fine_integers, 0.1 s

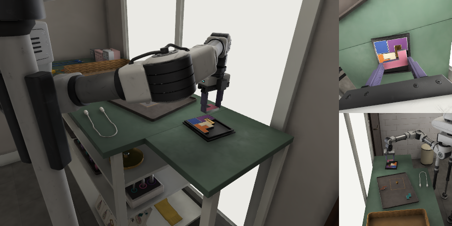R 606 -416 84, 0 1 -100, 78 -62 -1, 64. Base. Camera -143 -457 403, 87 23 -43, 27 -96 3
60622,-41575,8388,-28251,-13592,-5,6435,0,0,0

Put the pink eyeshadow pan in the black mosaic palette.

58051,-45639,7088,-28708,-12597,-8,5853,2,4,-3
